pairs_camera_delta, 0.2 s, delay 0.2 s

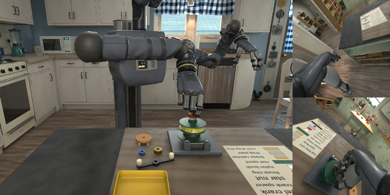R 150 53 632, 0 96 28, 2 28 -96, 27, tips 16 17 107, 16 75 108, 6 43 74, -10 40 66, -21 39 60. L 498 -156 1000, 0 96 28, -51 -24 83, 96, tips 15 12 123, 21 -106 124, 4 -106 125, -13 -107 122, -28 -104 102. Base. Camera 344, 0 -96 -28

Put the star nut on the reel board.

R: position x=+0 y=+0 z=+5 grip=-9 thumb thumb_x=+1 thumb_y=+5 thumb_z=+0 index index_x=+1 index_y=-8 index_z=+0 middle middle_x=+0 middle_y=+0 middle_z=-1 ring ring_x=+0 ring_y=+0 ring_z=+0 little little_x=+0 little_y=+0 little_z=-1 | base forward=+0 left=+0 turn_left=+0.0
